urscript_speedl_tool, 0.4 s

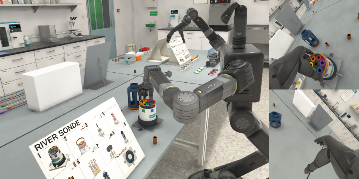R 299 240 1658, 0 100 0, -96 0 28, 96, tips 15 -12 123, 21 106 124, 4 106 125, -13 107 122, -28 104 102. L 56 485 1134, 0 100 1, 32 1 -95, 63, tips 15 6 125, 15 -99 126, 6 -45 63, -10 -42 56, -22 -42 51. Base. Camera 626, -1 34 94, 100 3 0

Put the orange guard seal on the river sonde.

speedl(in_tool([0.000, 0.000, 0.000, 0.00, 0.00, 0.00]), a=5) # right
rq_move(0) # right
set_thumb([0.000, 0.000, 0.000]) # right
set_index([0.000, 0.000, 0.000]) # right
set_middle([0.000, 0.000, 0.000]) # right
set_ring([0.000, 0.000, 0.000]) # right
set_little([0.000, 0.000, 0.000]) # right
speedl(in_tool([0.000, 0.000, 0.009, 0.00, 0.00, 0.00]), a=5) # left
rq_move(128) # left
set_thumb([0.000, 0.000, 0.000]) # left
set_index([0.000, 0.000, 0.000]) # left
set_middle([0.000, 0.000, 0.000]) # left
set_ring([0.000, 0.000, 0.000]) # left
set_little([0.000, 0.000, 0.000]) # left
set_base([0.000, 0.000, 0.000])
